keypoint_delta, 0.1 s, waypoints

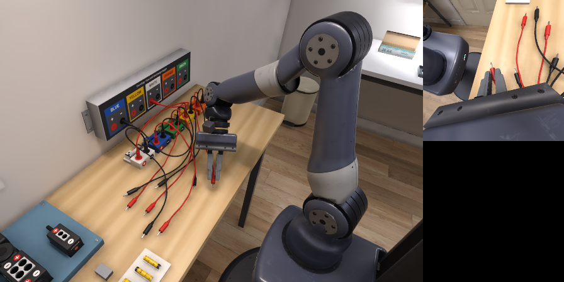R 45 571 507, -2 79 -61, -100 0 3, 10. Base. Camera 625, 4 66 75, 100 -7 0

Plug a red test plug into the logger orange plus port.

R515447522444500503466499514 B500500500
